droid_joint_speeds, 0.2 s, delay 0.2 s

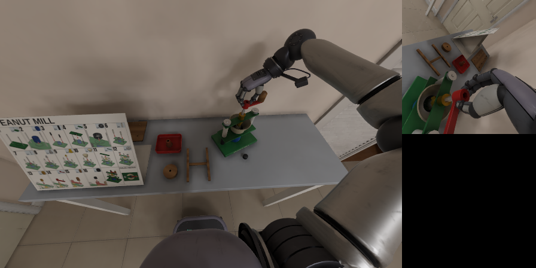R joints 132 53 54 81 -33 -80 -73, 492 -196 244, 3 -1 -100, -3 100 -1, 15, tips 12 24 104, 20 53 105, 5 51 105, -8 36 47. Torso joints 757. Base. Head -4 54. Camera 124 -7 571, 59 -4 -81, -7 -100 0

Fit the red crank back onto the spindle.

[-0.03, 0.02, -0.02, 0.03, -0.02, 0.05, -0.03, 1.00, 0.000, 0.000, 0.000, 0.000, 0.000, 0.000, 0.000, 0.000, 0.000, 0.000, 0.000, 0.000, 0.000, 0.000, 0.000, 0.00, 0.00, 0.00]
